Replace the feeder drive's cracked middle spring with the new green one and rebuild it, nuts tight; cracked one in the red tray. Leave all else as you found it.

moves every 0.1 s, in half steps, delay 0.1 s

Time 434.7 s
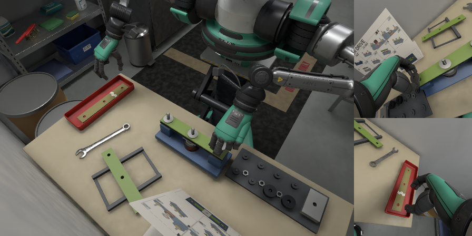C553 R431646419500600500425500434054t514512625i523581625m507582625r490540566l478539559e455604521 L529641333500600500561500579025t516473624i524434625m506434625r490458556l478458551e629594340

hold
hold
hold
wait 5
L499500498
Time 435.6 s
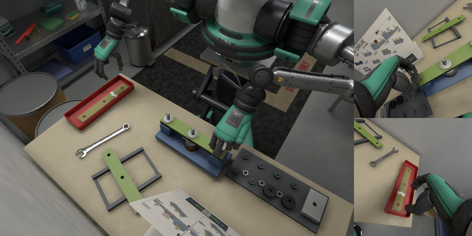C553 R431646419500600500425500434054t514512625i523581625m507582625r490540566l478539559e455604521 L529641333500600500561500579025t516474624i524434625m506434625r490458556l478458551e629594340

hold
L501502497t499482495
hold
L499502498
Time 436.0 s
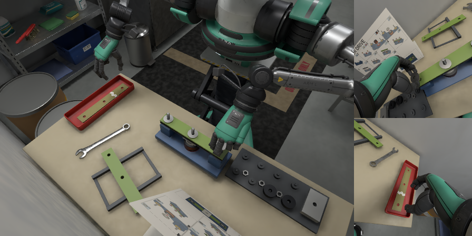C553 R431646419500600500425500434054t514512625i523581625m507582625r490540566l478539559e455604521 L529641333500600500561500579025t516474624i524434625m506434625r490458556l478458551e629594340

L499500498
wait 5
L498500496
L497500495
L497500495
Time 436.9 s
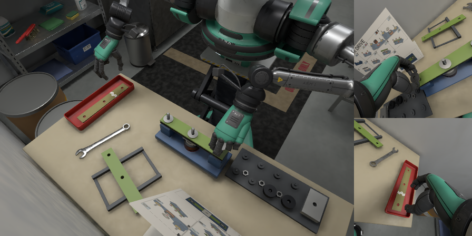C553 R431646419500600500425500434054t514512625i523581625m507582625r490540566l478539559e455604521 L529641333500600500561500579025t516474624i524434625m506434625r490458556l478458551e629594339

L499500494
L501502493
L502502495
L503500496
L503500496
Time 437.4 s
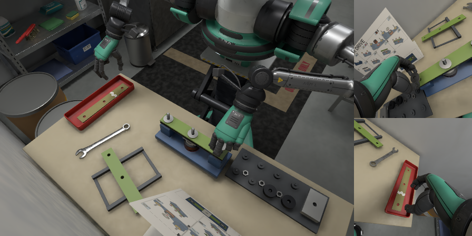C553 R431646420500600500425500434054t514512625i523581625m507582625r490540566l478539559e455604521 L529641333500600500561500579025t516474625i524434625m506434625r490458556l478458551e629594340

L504502498
hold
L503500501
L500500500
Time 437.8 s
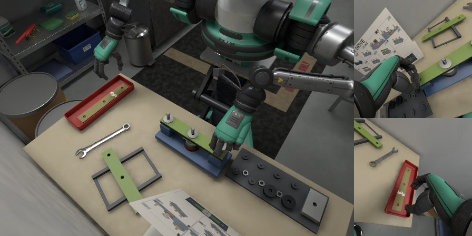C553 R431646419500600500425500434054t514512625i523581625m507582625r490540566l478539559e455604521 L529641333500600500561500579025t516474624i524434625m506434625r490458556l478458551e629594340

L498500501
L497502499
L497502499
L496502497
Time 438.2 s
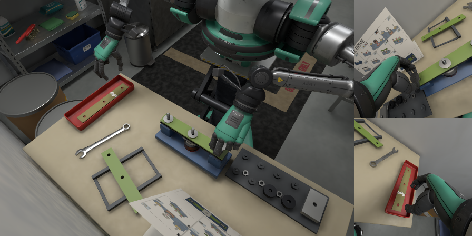C553 R431646419500600500425500434054t514512625i523581625m507582625r490540566l478539559e455604521 L529642333500600500561500579025t515474624i524434625m506434625r490458556l478458551e629594339

hold
L497500495
L499500494
L501500497
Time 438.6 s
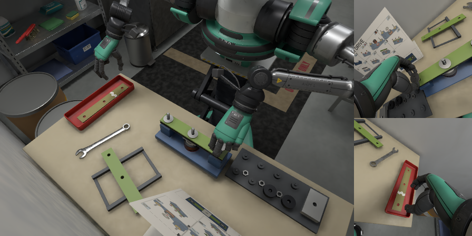C553 R431646419500600500425500434054t514512625i523581625m507582625r490540566l478539559e455604521 L529642333500600500561500579025t515474624i524435625m506434625r490458556l478458551e629594339

L503502496
L501502497
L501500497
hold
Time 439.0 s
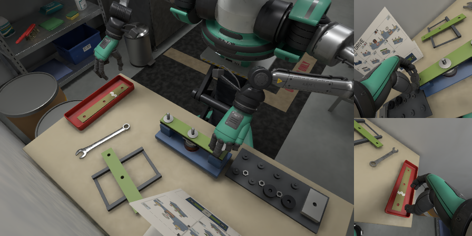C553 R431646419500600500425500434054t514512625i523581625m507582625r490540566l478539559e455604521 L529642333500600500561500579025t515474624i524435625m506434625r490458556l478458551e629594340

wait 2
L500500500
L500502500
L500506500
L502510499
L502510499
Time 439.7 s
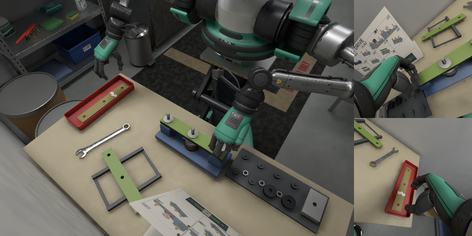C553 R431646419500600500425500434054t514512625i523581625m507582625r490540566l478539559e455604521 L529643333500600500561500579025t515474624i524434625m506434625r490458556l478458551e629594339

L500510500
L500510500
L500512500
L502510499
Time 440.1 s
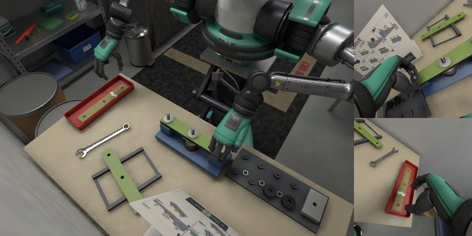C553 R431646419500600500425500434054t514512625i523581625m507582625r490540566l478539559e455604521 L529645333500600500561500579025t515474624i524434625m506434625r490458556l478458551e629595339

L502510499
L502510499
L500510500
L500506500
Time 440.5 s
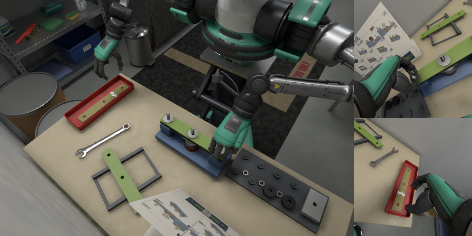C553 R431646419500600500425500434054t514512625i523581625m507582625r490540566l478539559e455604521 L529647333500600500561500579025t515474624i524434625m506434625r490458556l478458551e629596339

L500504500
L500500500
hold
hold
Lt501481494i498504499m501509497
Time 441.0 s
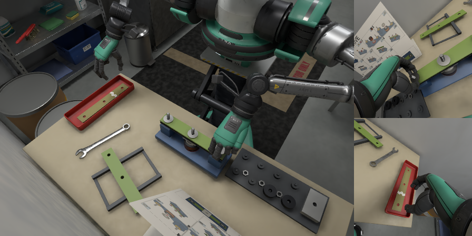C553 R431646419500600500425500434054t514512625i523581625m507582625r490540566l478539559e455604521 L529647333500600500561500579025t515474624i524434625m506434625r490458556l478458551e629596339

hold
hold
R505504473 L502500499500498500500t500491498i500503499m500505498
R512508441500502500500 Lt500501500i501501500m499501500
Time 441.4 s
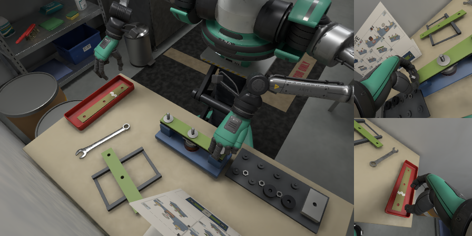C553 R431646419500600500424500435054t514512625i523581625m507582625r490540566l478539559e455604521 L529647333500600500561500579025t515473624i523433625m507433625r490458556l478458551e629596339

R517510414 L499500498t500502500i501500500m499500500
R520512402500504500500 L499496498t500502500i500499500m499499500
R522514397500504500500 L499474498t500501500i500498500m500498500
R521514395500504500500 L505448496t500502500i500497500m500497500
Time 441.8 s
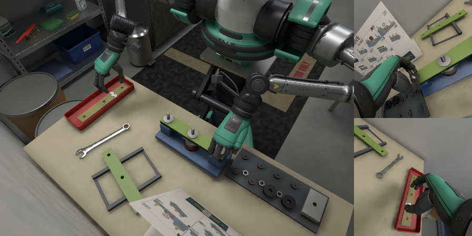C553 R435649398500600500423500436054t514512625i523581625m507582625r490540566l478539559e440596499 L529645333500600500560500580029t515476624i524432625m506431625r490458556l478458551e629596339

R521512395500504500500e467470379 L527440483500496500500t500508500i500492500m500492500r500500503l500502502
R523512394 L552450464500492500500t500511500i499489500m500489500r500501504l501502503
R523512394498504501500 L572476451500488500500t500509500r500502507l501502506
R523514394 L582502444500486500500i499495500
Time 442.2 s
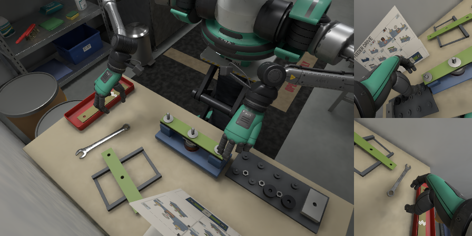C553 R439652378501600500422501438054t514512625i523581625m507582625r490540566l478539559e436592479 L536636328500600500557500582046t515484624i524423625m506422626r490458559l479460554e634594342

R520512393499504503500 L584524443500486500500t500501500i500498500r500500504
R520512393 L580538444500486500500r500500502l500500502
R520512393500504500500 L576546446500486500500r500500502l500500502
R520512393e536500394 L576546446500486500500
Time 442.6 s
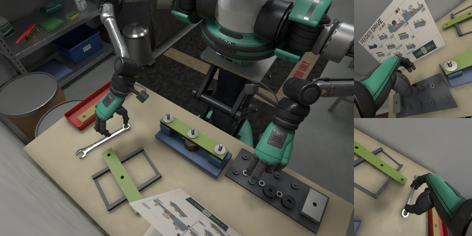C553 R444655353500600501420501440054t514512625i523581625m507582625r490540566l478539559e439592449 L555643315500600500547500588052t515487624i524420625m506420625r490459564l479461558e651598355

R520512393498504501500e544506397 L578546445499486498500r500500502
R519510391e551512403 L577546448499486498500
R519512396498504501500 L574544450500486500500
R515512406 L565540454500486500500
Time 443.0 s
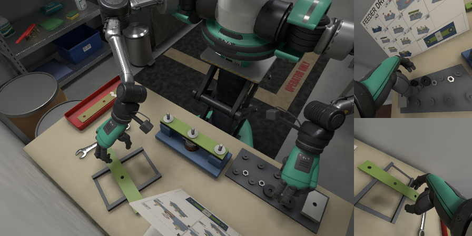C553 R448657333500600501419501442054t514512625i523581625m507582625r490540566l478539559e446593432 L569651305500600500539500592052t515487624i524420625m506420625r490459566l479461559e656599362

R511516430498502501500 L545540470
R506520457 L523538487500496500500
R500514482 L507524497e503506501
Le502506499
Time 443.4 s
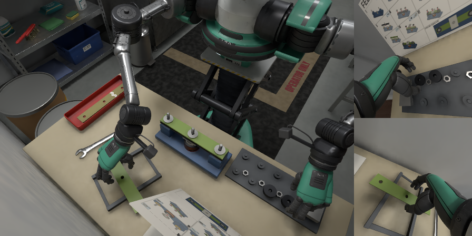C553 R451661320500600500418501443054t514512625i523581625m507582625r490540566l478539559e458598418 L577660299500600501534499594052t515487624i524420625m506420625r490459566l479461559e659600366

R496500502
hold
hold
hold
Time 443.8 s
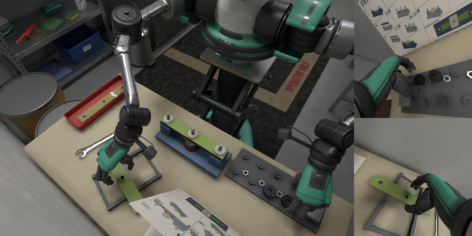C553 R451661320500600500418500443054t514512625i523581625m507582625r490540566l478539559e458598418 L577660299500600500534500594052t515487624i524420625m506420625r490459566l479461559e659600366

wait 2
R500516500500498500500
R502530499500494500500
R503536501
R500530500
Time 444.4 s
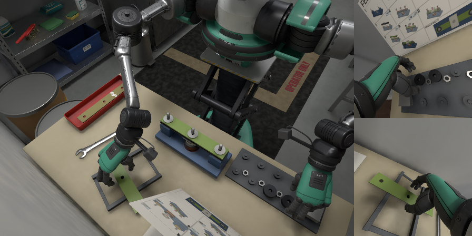C553 R451665320500600500419500441054t514512625i523581625m507582625r490540566l478539559e458600418 L577660299500600500534500594052t515487624i524420625m506420625r490459566l479461559e659600366

R500518500
hold
hold
Rt501503500i500497500m500497500
Rt501505500i500495500m500495500
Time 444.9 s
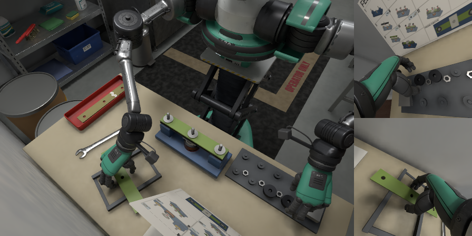C553 R451669320500600500419500441054t514512625i523581625m507582625r490540566l478539559e458601418 L577660299500600500534500594052t515487624i524420625m506420625r490459566l479461559e659600366

hold
Rt500505500i500495500m500495500
Rt500504500i500495500m500495500
Rt500504500i500495500m500495500
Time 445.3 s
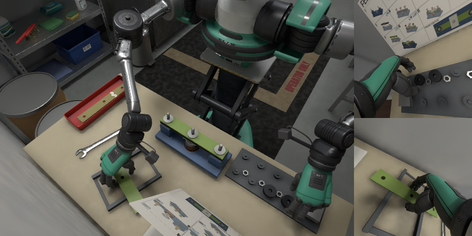C553 R451669320500600500419500441043t515518625i523575625m507576625r490540566l478539559e458601418 L577660299500600500534500594052t515487624i524420625m506420625r490459566l479461559e659600366

Rt500505500i500495500m500495500
Rt500501500i500495500m500495500
Rt500503499i500499500m500499500
Rt500510498i500497499m500497499r500501498l501501499
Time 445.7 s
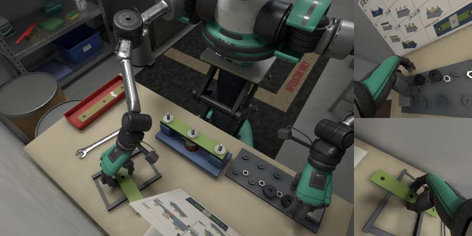C553 R451669320500600500419500441038t515518625i523571626m507571626r490540566l478539559e458601418 L577660299500600500534500594052t515487624i524420625m506420625r490459566l479461559e659600366

Rt501518496i499494498m499495498r500500497l501500497
Rt501519496i499492498m499493497l501501497
Ri499491498m499491497r500500497
Rr500500497l501500498
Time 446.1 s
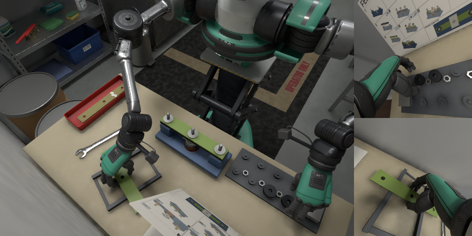C553 R451669320500600500419500441035t515521624i523571625m506571625r490540563l479540556e458601418 L577660299500600500534500594052t515487624i524420625m506420625r490459566l479461559e659600366

Rr500500497l500500498
Rm500492498r500500497l500500498
hold
Rr500501497l500501498
R500484500
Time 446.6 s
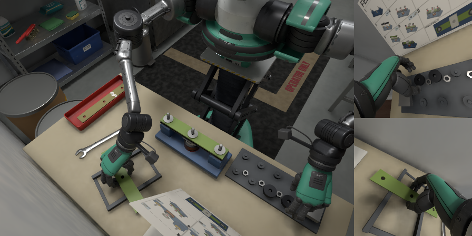C553 R451669320500600500419500441035t515521624i523571625m506571625r490540560l479540554e458601418 L577660299500600500534500594052t515487624i524420625m506420625r490459566l479461559e659600366

R501468502
R502448504r500501498l500501498
R506436508500498500500
R521424526500496500500
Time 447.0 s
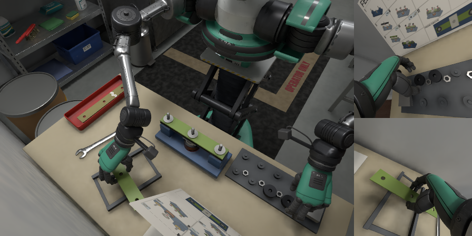C553 R452659320500600500420500441035t515521624i523571625m506571625r490541557l478541551e457597419 L577660299500600500534500594052t515487624i524420625m506420625r490459566l479461559e659600366

R537420546500494500500r499501499
R547420557500492500500
R551422562503490501500
R560430562503490501500
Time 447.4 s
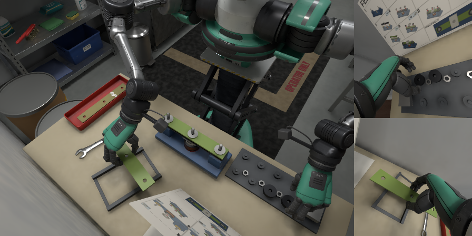C553 R460643331500600499423499436035t515521624i523571625m506571625r490542556l478542551e450587428 L577660299500600500534500594052t515487624i524420625m506420625r490459566l479461559e659600366

R572440559502488499500
R585464553502484499500
R597484547502482499500
R604498542502482499500
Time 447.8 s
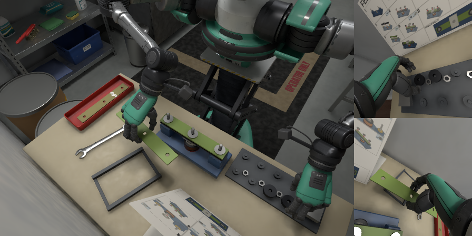C553 R475635341499600499429499430035t515521624i523571625m506571625r490542556l478542551e448582432 L577660299500600500534500594052t515487624i524420625m506420625r490459566l479461559e659600366

R604502537502482499500
R600504524502484499500
R594506507502486499500
R574506487
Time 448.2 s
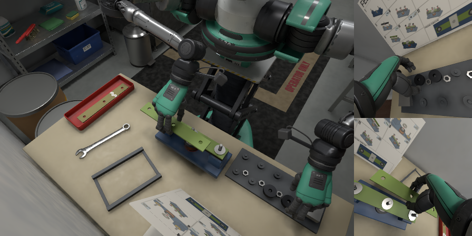C553 R498635347499600500439499421035t515521624i523571625m506571625r490542556l478542551e453581427 L577660299500600500534500594052t515487624i524420625m506420625r490459566l479461559e659600366

R551506476
R525504482
R508502494
hold
